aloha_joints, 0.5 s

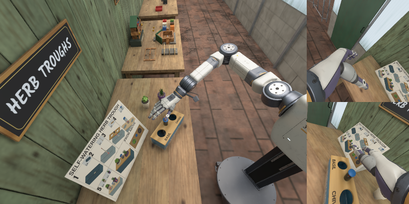R joints 64 98 -70 114 74 -28 26, 518 -450 161, 32 11 -94, 94 4 33, 36, tips 69 92 82, 27 137 103, 5 148 108, -18 124 114, -38 95 103. L joints 40 31 -12 132 34 -89 104, 559 158 314, 51 -77 -39, -80 -59 11, 96, tips 15 12 123, 21 -106 124, 4 -106 125, -13 -107 122, -28 -104 102. Torso joints 690. Camera 724 -16 859, -20 -62 -76, -91 40 -8
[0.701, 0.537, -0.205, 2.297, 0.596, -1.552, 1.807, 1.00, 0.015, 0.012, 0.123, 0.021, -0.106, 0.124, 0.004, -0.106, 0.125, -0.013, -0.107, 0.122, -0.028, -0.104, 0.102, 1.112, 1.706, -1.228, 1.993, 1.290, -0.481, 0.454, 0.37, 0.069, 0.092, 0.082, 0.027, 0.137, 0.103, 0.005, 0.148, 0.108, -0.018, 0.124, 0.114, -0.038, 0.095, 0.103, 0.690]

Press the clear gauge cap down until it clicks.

[0.701, 0.537, -0.204, 2.297, 0.597, -1.552, 1.807, 1.00, 0.015, 0.012, 0.123, 0.021, -0.106, 0.124, 0.004, -0.106, 0.125, -0.013, -0.107, 0.122, -0.028, -0.104, 0.102, 1.112, 1.706, -1.228, 1.993, 1.290, -0.481, 0.454, 0.00, 0.042, 0.065, 0.090, 0.017, 0.057, 0.126, 0.005, 0.047, 0.096, -0.012, 0.051, 0.102, -0.030, 0.059, 0.099, 0.690]
